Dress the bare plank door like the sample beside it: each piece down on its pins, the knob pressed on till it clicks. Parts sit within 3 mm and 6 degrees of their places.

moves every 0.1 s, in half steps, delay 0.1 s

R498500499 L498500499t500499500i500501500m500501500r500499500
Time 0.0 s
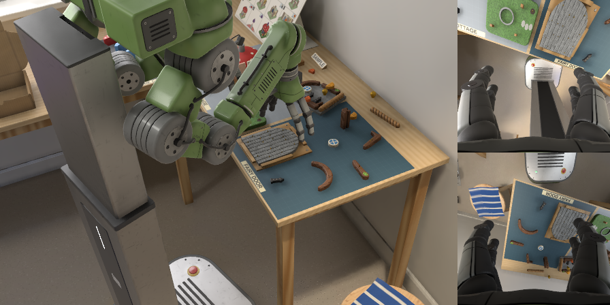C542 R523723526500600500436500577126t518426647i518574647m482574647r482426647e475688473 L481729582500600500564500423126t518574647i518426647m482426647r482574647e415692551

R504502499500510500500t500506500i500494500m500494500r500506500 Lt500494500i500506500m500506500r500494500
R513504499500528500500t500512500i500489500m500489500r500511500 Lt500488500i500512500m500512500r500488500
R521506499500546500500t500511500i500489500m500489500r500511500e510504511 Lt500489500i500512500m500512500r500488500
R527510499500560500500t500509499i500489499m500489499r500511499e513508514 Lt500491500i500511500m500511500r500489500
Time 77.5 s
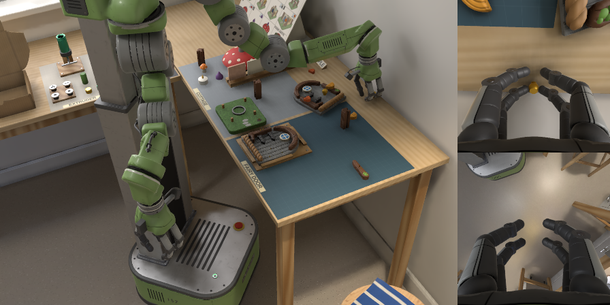C542 R440756453500600500581500441029t518478646i518523647m482523646r482477646e437714527 L607783632514599505463500593017t518518645i518485645m482484646r482516646e522729624

Lt500471483i500538473m500544470r500457470
Lt500480488i500527481m500543470r500458471
Lt500487493i500518489m500536478r500464478
Lt500494496i500510495m500528485r500472485
Lt499500500i500502500m500519492r500480492
Lt500507503i500492504m500510497r500490497
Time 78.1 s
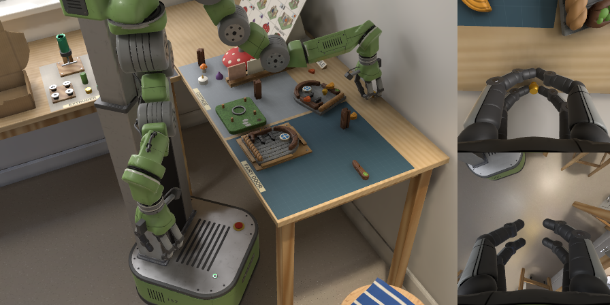C542 R440756453500600500581500441029t518478646i518523647m482523646r482477646e437714527 L607783632514599505463500593000t519508640i518497639m482486645r482515645e522729624

L498492499t500511504i500485506m500502499r500498499
L498480499m500503499r500497499
L484472492500516500500t500493497i500508496m500520491r500480491
L458472479500542500500t500477489i500531482m500536479r500464479
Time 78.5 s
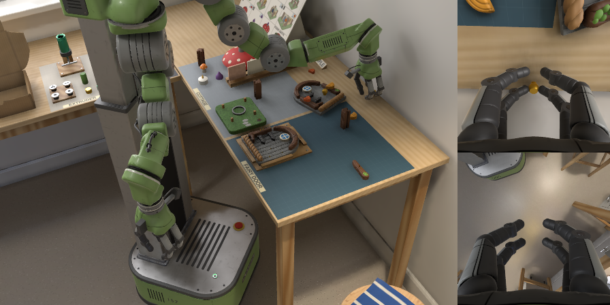C542 R440756453500600500581500441029t518478646i518523647m482523646r482477646e437714527 L606779631514599505467500594015t518517644i518486644m482485646r482516646e521729624

L431476463500566500500t500471483i500539473m500543470r500457470
L415478455500580500500t500480488i500527481
L408482449500588500500t500487493i500518489m500536478r500464479
L405486444500590500500t500493497i500510495m500528485r500472486
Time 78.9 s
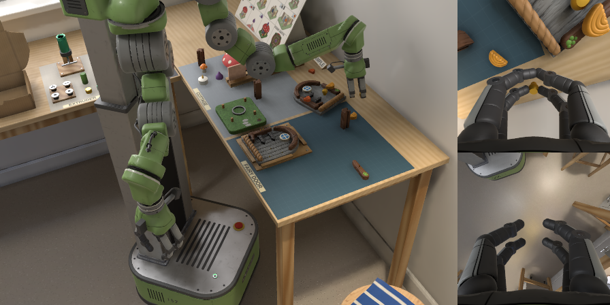C542 R440756453500600500581500441029t518478646i518523647m482523646r482477646e437714527 L589775622516599497522500598000t518507640i518498639m482486645r482514645e506735622

L404488440499592502500t500500499i500501500m500520492r500481492
L403488437499592502500t500506503i500492504m500510497r500490497
L402490433499592502500t500511504i500485506m500502499r500497499
L400492430499590502500i500487505m500503499r500497499
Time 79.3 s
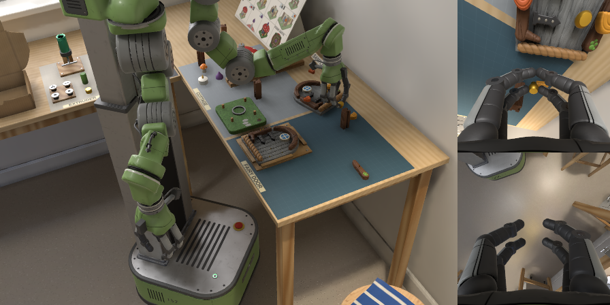C542 R440756453500600500581500441029t518478646i518523647m482523646r482477646e437714527 L569772608510599488579499562006t518513643i518491643m482485646r482516646e490737620

L401494429499590502500t500494497i500508496m500520491r500480491
L401494427499592502500t500477488i500531481m500537478r500464479
L403496427499592502500t500471483i500539472m500544469r500457470
L405496428499592502500t500480488i500527481m500543470r500458471
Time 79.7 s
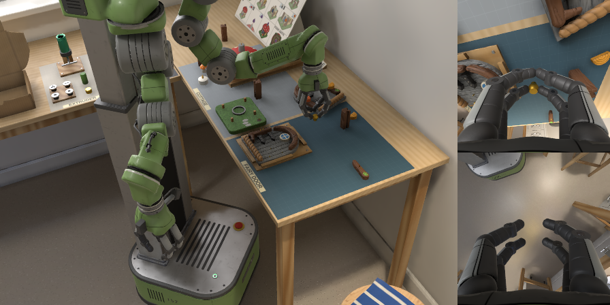C542 R440756453500600500581500441029t518478646i518523647m482523646r482477646e437714527 L547771592501599485600499499000t518507640i518498639m482486645r482514645e477734620

L409498429499592502500t500487493i500518489m500536478r500464478
L414500432499590502500t500493496i500510495m500528485r500472485
L420504436497590503500t500500499i500501500m500520491r500480492
L423508440497592503500t500507503i500492504m500510497r500490497
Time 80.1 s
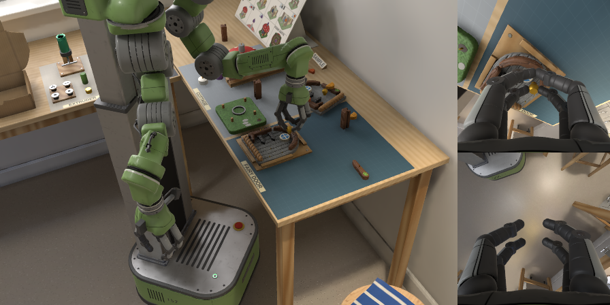C542 R440756453500600500581500441029t518478646i518523647m482523646r482477646e437714527 L531770579492599488583500444000t518508640i518497639m482486646r482515645e472731622

L435512450499582502500t500511504i500485506m500503499r500498499
L450518462500564500500m500503499r500497499
L469516475498542501500t500493497i500508496m500520491r500480491
L486508490498520501500t500477489i500531482m500536479r500464479
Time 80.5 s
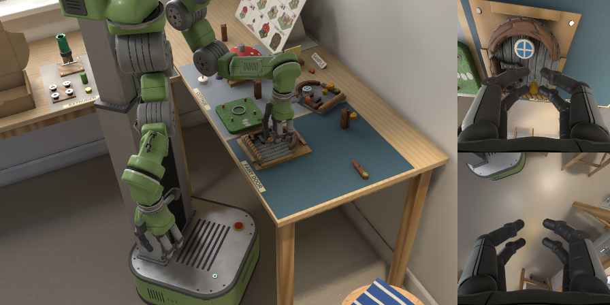C542 R440756453500600500581500441029t518478646i518523647m482523646r482477646e437714527 L518774570486599495541501409017t518518644i518485645m482485646r482516646e471729623

Lt500471484i500539473m500543470r500456470
Lt500480488i500527480
Lt500487493i500518488m500536478r500464478
Lt500493496i500510494m500528485r500472485
Lt500500499i500501499m500520491r500480491
L501500502t500507502i500492504m500510496r500490496
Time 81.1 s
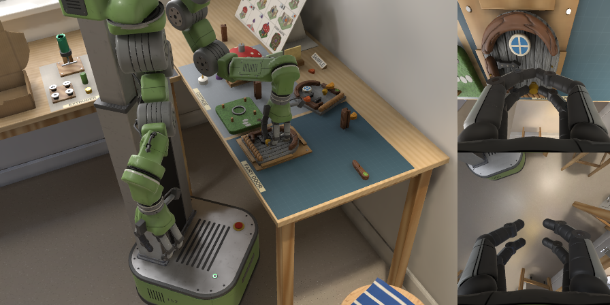C542 R440756453500600500581500441029t518478646i518523647m482523646r482477646e437714527 L517774569486599494537500407000t518508641i518497639m482486646r482515645e471729623

Lt500512504i500485506m500502499r500498499
Lt500510504i500487506m500503499
Lt500493498i500508496m500520491r500480491
Lt500476488i500531481m500536478r500464479
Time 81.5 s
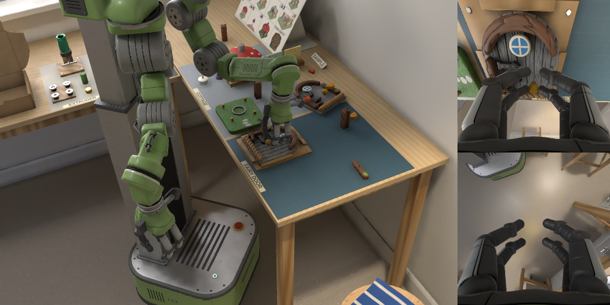C542 R440756453500600500581500441029t518478646i518523647m482523646r482477646e437714527 L518774569486599494537500407016t518518644i518486644m482484646r482516646e471729623

Lt500470483i500539472m500543470r500457470
Lt500480488i500527481r500457471
Lt500488493i500517489m500535479r500465479
Lt500494497i500509496m500527486r500473486
Lt500501500i500500501m500519492r500482492
Lt500507503i500491505m500509497r500491497
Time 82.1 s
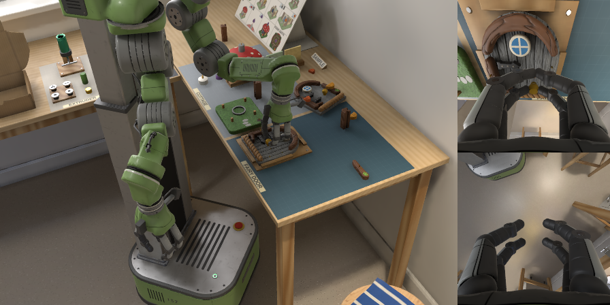C542 R440756453500600500581500441029t518478646i518523647m482523646r482477646e437714527 L518774569486599494537500407000t518508641i518497639m482486645r482515645e471729623

Lt500511504i500485506m500502500r500498500
Li500487505
Lt500494497i500507496m500518492r500482492
Lt500478489i500530482m500535480r500465480
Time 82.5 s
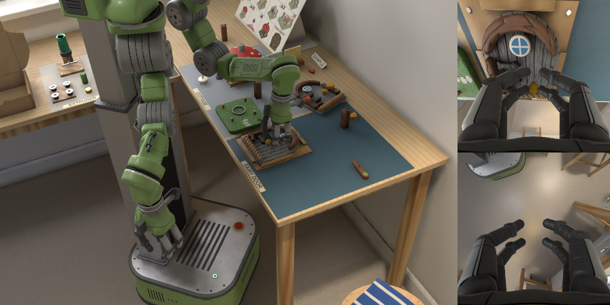C542 R440756453500600500581500441029t518478646i518523647m482523646r482477646e437714527 L518774569486599494537500407016t518517644i518485645m482484646r482516646e471729623

Lt500470483i500539472m500544469r500457470
Lt500480488i500527480m500543470
Lt500486492i500520488m500537476r500463477
Lt500492496i500512494m500530484r500470484
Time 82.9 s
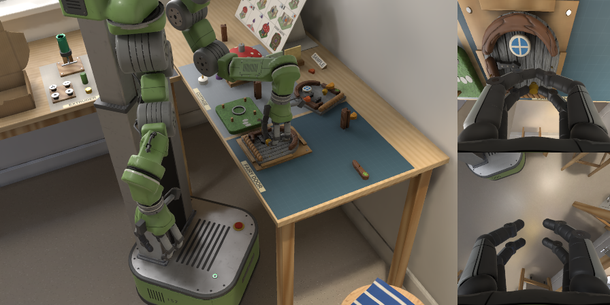C542 R440756453500600500581500441029t518478646i518523647m482523646r482477646e437714527 L518774569486599494537500407000t518507640i518497639m482486645r482515645e471729623

Lt500499499i500503499m500521490r500479490
Lt500505502i500494503m500512495r500488496
Lt500512504i500485506m500502499r500498499
Lt500510504i500486506r500497500
Lt500493497i500509496m500522490r500479491
Lt500476488i500532481m500538478r500463478
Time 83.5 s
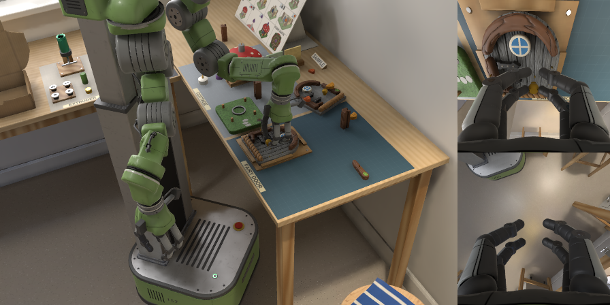C542 R440756453500600500581500441029t518478646i518523647m482523646r482477646e437714527 L518774569486599494537500407015t518517644i518486644m482484646r482516646e471729623

Lt500471483i500539473m500543470r500457470
Lt500483490i500524483m500540473r500459473
Lt500489494i500515491m500533481r500466481
Lt500496498i500507497m500524488r500475488
Lt500502501i500498502m500515494r500484494
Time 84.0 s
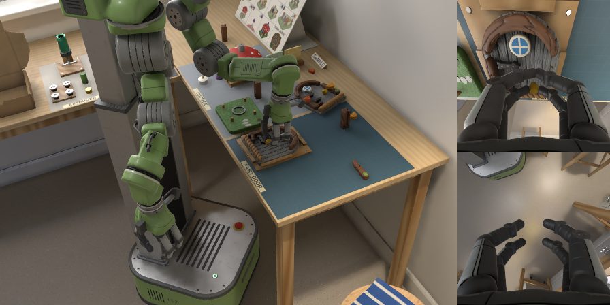C542 R440756453500600500581500441029t518478646i518523647m482523646r482477646e437714527 L518774569486599494537500407000t518508640i518497639m482486645r482515645e471729623

Lt500509503i500489505m500506498r500493498
Lt500511504i500486506m500502500r500497499
Lt500503501i500496501m500510496r500489496
Lt500485493i500519489m500528485r500471485
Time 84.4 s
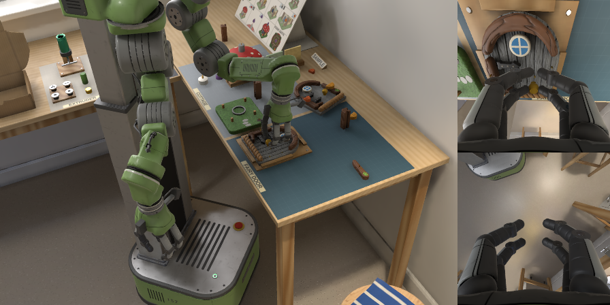C542 R440756453500600500581500441029t518478646i518523647m482523646r482477646e437714527 L518774569486599494537500407014t518517644i518487645m482484646r482516646e471729623

Lt500471484i500537474m500542471r500458471
Lt500475485i500533476m500543470r500457470
Lt500483491i500523485m500539475r500460474
Lt500490495i500515492m500532483r500468482
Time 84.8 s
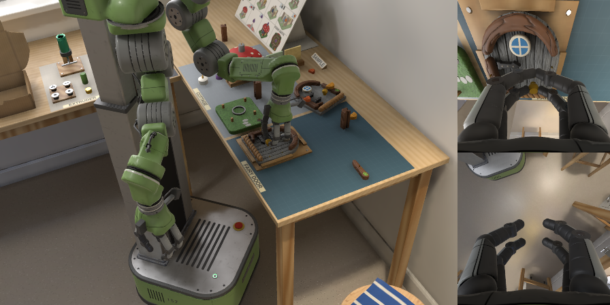C542 R440756453500600500581500441029t518478646i518523647m482523646r482477646e437714527 L518774569486599494537500407000t518507640i518498639m482486645r482514645e471729623

Lt500496498i500506497m500524489r500476488
Lt500503501i500498502m500515495r500485494
Lt500510504i500488506m500505499r500495499
Lt500510504i500486506m500503500r500497500
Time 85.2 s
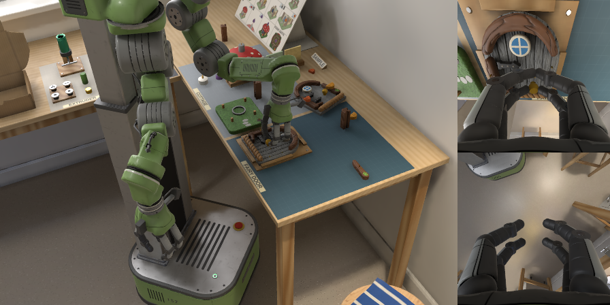C542 R440756453500600500581500441029t518478646i518523647m482523646r482477646e437714527 L518774569486599494537500407000t518510642i518496640m482485646r482515646e471729623

Lt500502501i500497501m500511496r500489496
Lt500484493i500520488m500528485r500471485
Lt500471484i500537474m500542471r500457471
Lt500475485i500533476m500542470r500457469
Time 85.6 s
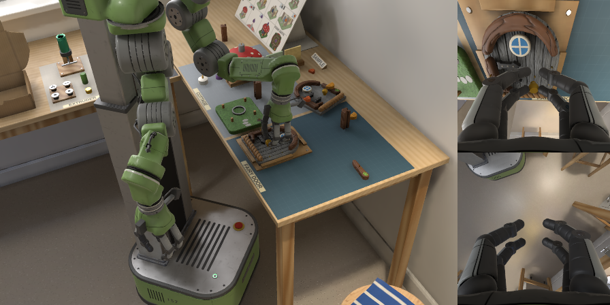C542 R440756453500600500581500441029t518478646i518523647m482523646r482477646e437714527 L518774569486599494537500407004t518512643i518492642m482486646r482515646e471729623

Lt500482490i500524485m500528481r500471480
Lt500489494i500515492m500520488r500480488
Lt500510505i500487508m500492505r500508505
Lt500511505m500491505r500509505
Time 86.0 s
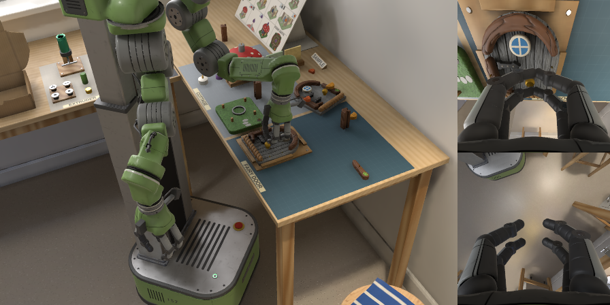C542 R440756453500600500581500441029t518478646i518523647m482523646r482477646e437714527 L518774569486599494537500407000t518507641i518497639m482495641r482505642e471729623

hold
Lt500503502r500504502
Li500499501m500499501
hold
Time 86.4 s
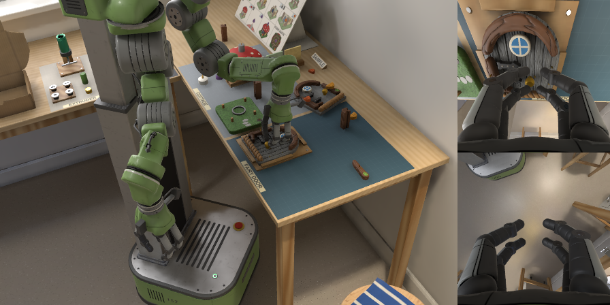C542 R440756453500600500581500441029t518478646i518523647m482523646r482477646e437714527 L518774569486599494537500407016t518517646i518485647m482487646r482513647e471729623

Lt501497500i500502500r500499500
Lt501497500m500501500
Lt500496500i500502500r500499500
Lt500495497i500509496m500509496r500491496
L500496500i500509496m500510496r500490496
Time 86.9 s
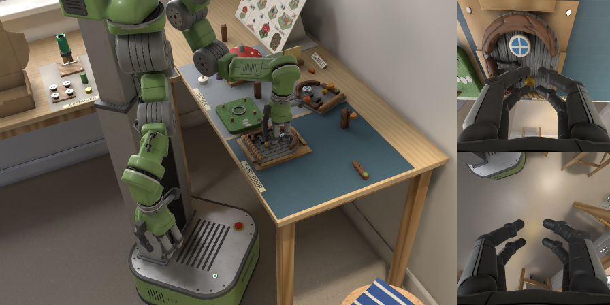C542 R440756453500600500581500441029t518478646i518523647m482523646r482477646e437714527 L518774569486599494537500407008t518512646i518489646m482489646r482511646e471729623

L500486500t500502499i500501498m500501498r500499498
L498482501500488500500t500510502i500488502m500489502r500511502
L498484501501462498500t500511502i500484503m500485502r500515502
L496488499503436497500
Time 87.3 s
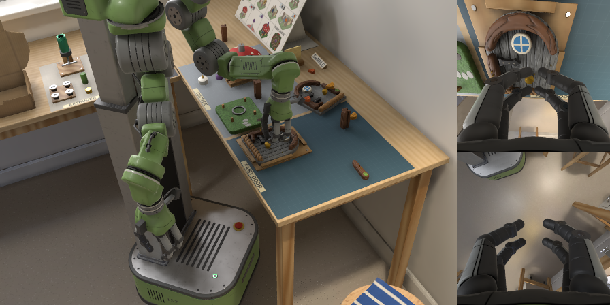C542 R440756453500600500581500441029t518478646i518523647m482523646r482477646e437714527 L517771569487599493549500413018t518518646i518485645m482485645r482515646e471729624

L497492497505420495500t500504501m500493501r500507501
L497494497505414495500e491512512
L497496497505412495500
L497496497505412497500
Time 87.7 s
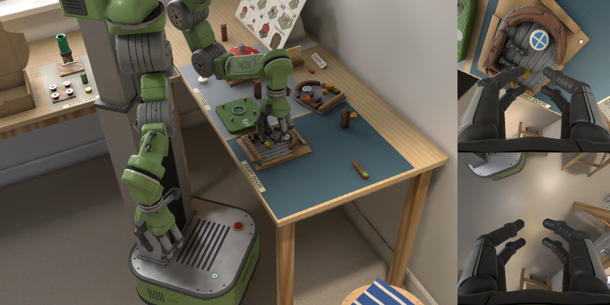C542 R440756453500600500581500441029t518478646i518523647m482523646r482477646e437714527 L517770568495599491587500450028t518522647i518479646m482479646r482521646e469732626

L497498497506412500500e501508502
L497498497506410500500
L497500497508410502500
L497500497506412502500
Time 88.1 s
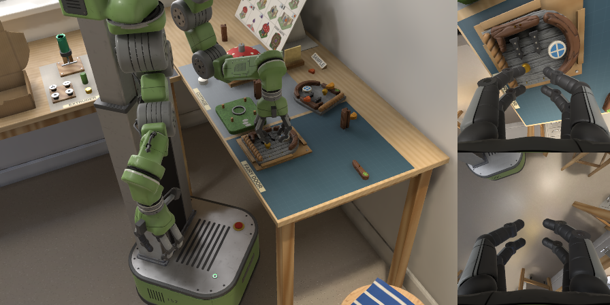C542 R440756453500600500581500441029t518478646i518523647m482523646r482477646e437714527 L517769567501600495597500523028t518522647i518478646m482479646r482521646e470734626

L497502497505412503500
L499504498505420503500
L499506498503434503500
L498506499501456502500
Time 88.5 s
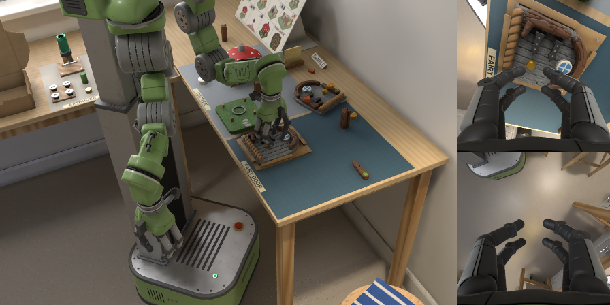C542 R440756453500600500581500441029t518478646i518523647m482523646r482477646e437714527 L516770567501600500568500573028t518522647i518478646m482479646r482521646e472736624

L500502500501480502500
Le491460510
Le491464512
hold
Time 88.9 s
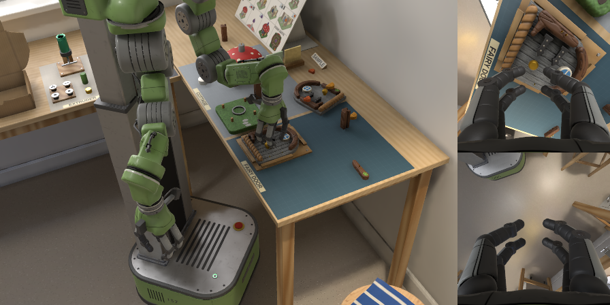C542 R440756453500600500581500441029t518478646i518523647m482523646r482477646e437714527 L516771566499600500561500579028t518522647i518478646m482479646r482521646e472736623

L498508501
L498526501
L498534501e494514509
L498528501
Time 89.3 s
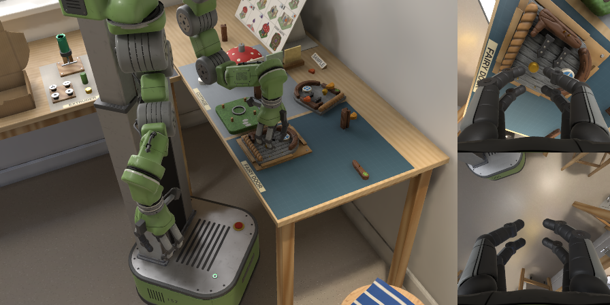C542 R440756453500600500581500441029t518478646i518523647m482523646r482477646e437714527 L516775567499600500562500579028t518522647i518478646m482479646r482521646e472738624

L498516501
hold
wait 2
Lt500495500i500504500m500505500r500495500
Lt500489500i500510500m500510500r500490500
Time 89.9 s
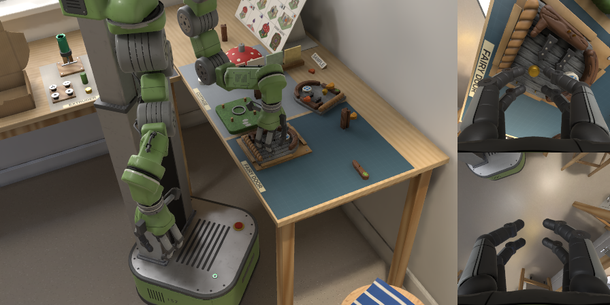C542 R440756453500600500581500441029t518478646i518523647m482523646r482477646e437714527 L516777567500600500562500579028t518522647i518478646m482479646r482521646e471739624

Lt500493498i500510497m500510497r500490497
Lt500499500i500501500m500501500r500499500
Lt500500499m500502501r500497501
Lt500488496i500514495m500512496r500488496
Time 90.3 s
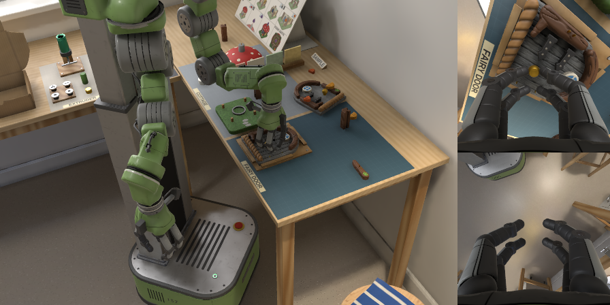C542 R440756453500600500581500441029t518478646i518523647m482523646r482477646e437714527 L516777567500600500562500579017t518517646i518484646m482487645r482513645e471739624

Lt500475488i500533483m500531483r500469483
Lt500467480i500545469m500541469r500459469
L499494502t500470482i500543471m500532476r500468476
L499484502t500472484i500541473m500530479r500470479
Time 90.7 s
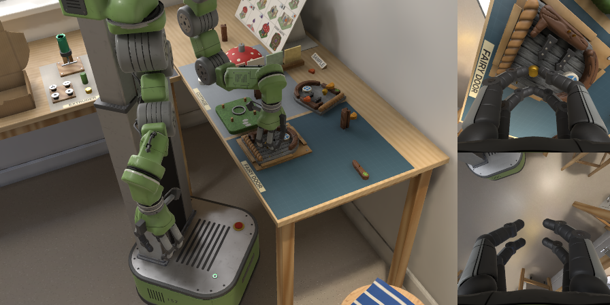C542 R440756453500600500581500441029t518478646i518523647m482523646r482477646e437714527 L516777566500600500562500579010t518512645i518486645m482495642r482505642e471738624

L502478501t500477487i500538476m500529480r500471480
L513468491i500539475m500529481r500471481
L518476488t500480489i500538476m500528482r500472482
L515500491t500481490i500536477m500527483r500473483
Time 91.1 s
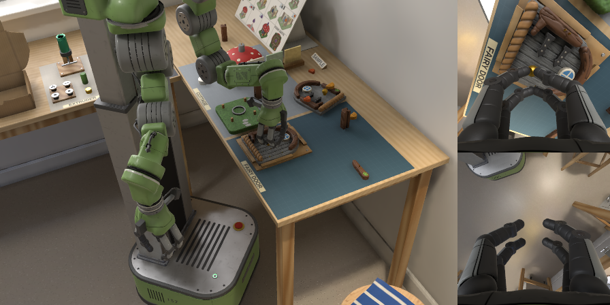C542 R440756453500600500581500441029t518478646i518523647m482523646r482477646e437714527 L517772566500600500562500579005t518507642i518486646m482495642r482505642e473736622

L510512494t500482491i500535478m500526484r500474484
L505508497t500483491i500534479m500524485r500476485
Lt500484492i500532481m500523487r500477487
Lt500486493i500531483m500521488r500479488e494482509
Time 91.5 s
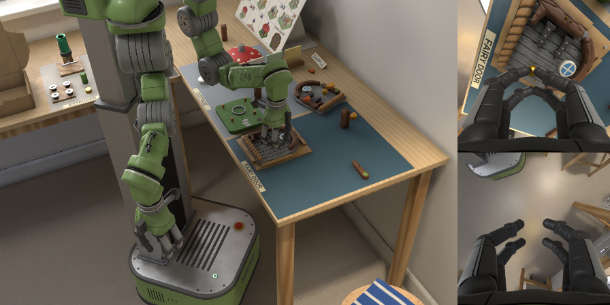C542 R440756453500600500581500441029t518478646i518523647m482523646r482477646e437714527 L519773564499600500562500579005t518507643i518486647m482495642r482505643e474737620

Li500529483m500520489r500480488
L499502502t500488494i500527485m500518490r500482490
L497506503i500526486m500517491
L496508507t500490496i500522489r500482491
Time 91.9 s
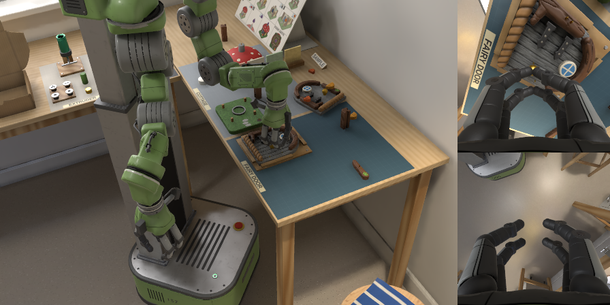C542 R440756453500600500581500441029t518478646i518523647m482523646r482477646e437714527 L519774564499600500562500579000t519504642i518493643m482495643r482505643e474737620

L496510507t500493497i500516492m500516492r500484492
L498510506t500508504i500495503m500494503r500506503
Lt500502501i500503499m500502500r500498500
Lt500504502i500500501m500499501r500501501
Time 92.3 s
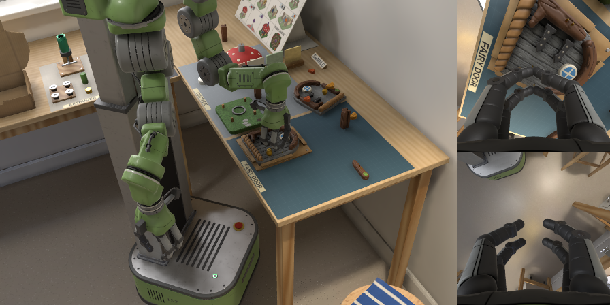C542 R440756453500600500581500441029t518478646i518523647m482523646r482477646e437714527 L519776565499600500562500579000t519507644i518492645m482493644r482507644e473738622

Lt500504502i500495502m500495502r500505502
L499492502t500510502i500489502m500489502r500511502
L499482502i500489501
L496476491499498498500r500508501
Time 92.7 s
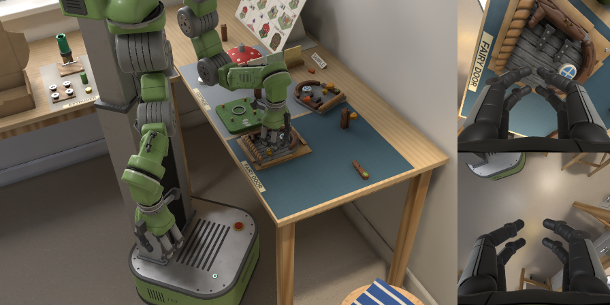C542 R440756453500600500581500441029t518478646i518523647m482523646r482477646e437714527 L519774565500600500562500579015t519516647i518485646m482485646r482515646e473737621

L490476477501496498500
L487484470500494500500t500501500m500498500
L487496470499494502500m500499500
L491502479500496500500
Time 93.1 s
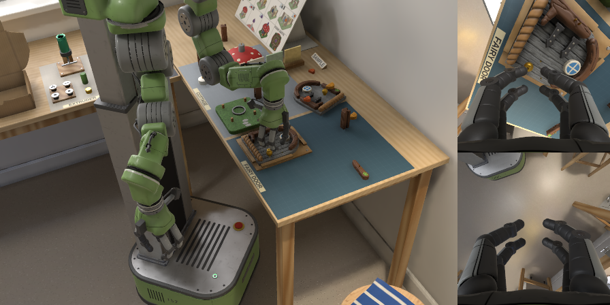C542 R440756453500600500581500441029t518478646i518523647m482523646r482477646e437714527 L517771559500600500559500581021t519518647i518482646m482482646r482518647e476736618

L496502491500498500500
hold
hold
L499500502
L501514504
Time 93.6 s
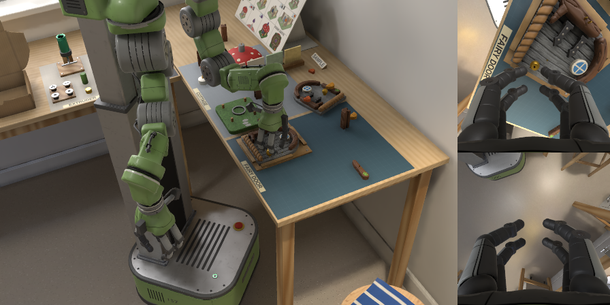C542 R440756453500600500581500441029t518478646i518523647m482523646r482477646e437714527 L516771558500600500558500581021t519518647i518481646m482482646r482519647e476736618

L501528504
L501528502
L499518502
L499508502
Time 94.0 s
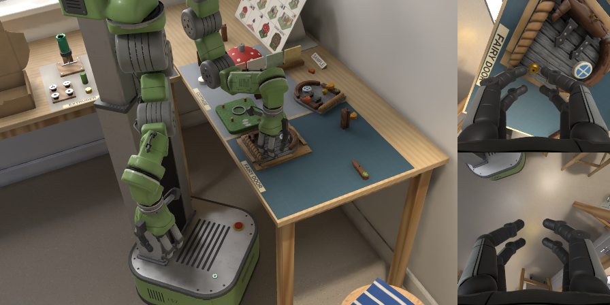C542 R440756453500600500581500441029t518478646i518523647m482523646r482477646e437714527 L517776558500600500558500581021t519518647i518481646m482482646r482519647e476739618

hold
L499500502
hold
Lt500497500i500502500m500502500r500497500
Lt500495500i500504500m500505500r500494500
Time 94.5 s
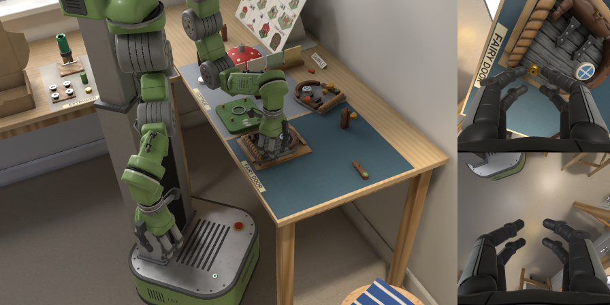C542 R440756453500600500581500441029t518478646i518523647m482523646r482477646e437714527 L517777558500600500558500581021t519518647i518482646m482482646r482519647e476739618

Lt500495500
Lt500495500i500504500m500505500r500494500
Lt500496500i500504500m500505500r500495500
Lt500499500i500504500
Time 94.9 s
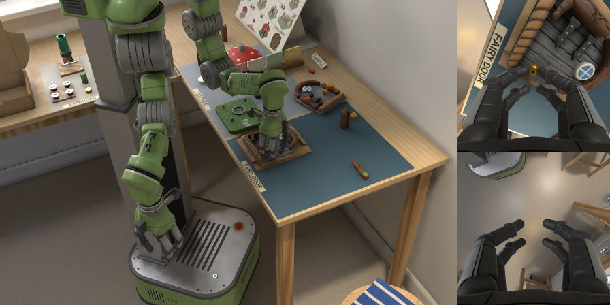C542 R440756453500600500581500441029t518478646i518523647m482523646r482477646e437714527 L517777558500600500558500581012t519513647i518485646m482487647r482512647e476739618

Lt500498499i500503499m500502499r500497499
Lt500494497i500507497m500506497r500493496
Li500506497
L498490501t500493498i500506498m500505498r500494498
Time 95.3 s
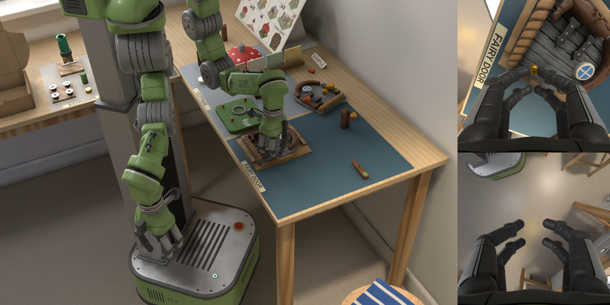C542 R440756453500600500581500441029t518478646i518523647m482523646r482477646e437714527 L517777558500600500558500581008t519512646i518487646m482492645r482507645e476739618

L498480501t500494498i500506498
L499472502
L504468499497500497500i500507497
L527476484488498482500e497496503
